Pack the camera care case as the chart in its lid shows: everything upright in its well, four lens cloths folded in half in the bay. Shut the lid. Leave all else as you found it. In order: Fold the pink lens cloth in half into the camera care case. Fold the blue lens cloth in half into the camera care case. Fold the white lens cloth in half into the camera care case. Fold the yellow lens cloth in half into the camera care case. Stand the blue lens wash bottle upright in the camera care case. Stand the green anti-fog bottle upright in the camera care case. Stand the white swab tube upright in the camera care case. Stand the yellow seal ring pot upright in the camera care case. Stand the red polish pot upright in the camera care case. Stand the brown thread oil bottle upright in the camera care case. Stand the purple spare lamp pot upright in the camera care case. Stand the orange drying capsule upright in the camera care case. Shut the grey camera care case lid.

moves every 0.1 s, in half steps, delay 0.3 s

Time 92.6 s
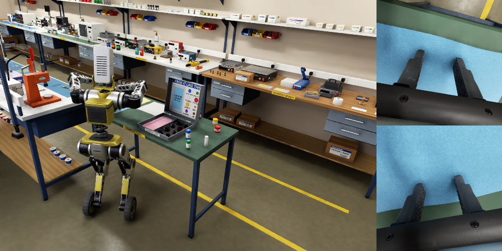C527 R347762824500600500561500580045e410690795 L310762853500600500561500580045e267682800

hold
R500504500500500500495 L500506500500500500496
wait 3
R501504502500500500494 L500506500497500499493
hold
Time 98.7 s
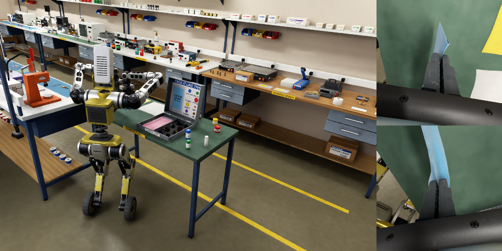C527 R378724798500600500573500568002e447666776 L346723832500600500573500568002e284660797

L500502500
hold
hold
hold
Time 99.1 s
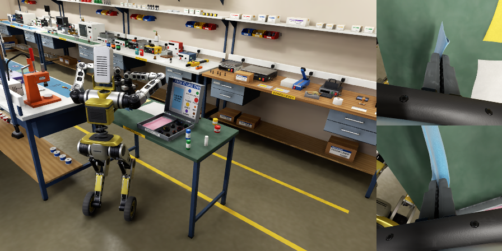C527 R382723794500600500574500567002e451666773 L351723829500600500574500567002e287659797

hold
hold
hold
hold
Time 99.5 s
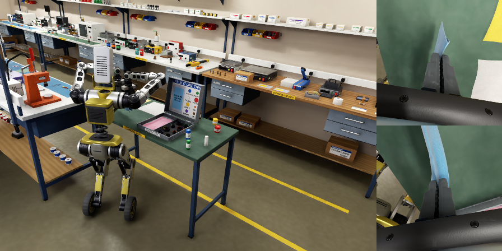C527 R382723794500600500574500567002e451666773 L351723829500600500574500567002e287659797

hold
hold
hold
hold
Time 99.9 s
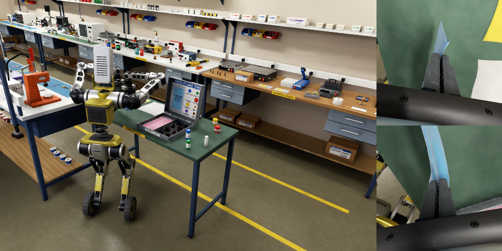C527 R382723794500600500574500567002e451666773 L351723829500600500574500567002e287660797

hold
B500500497
B500500491
B500500482
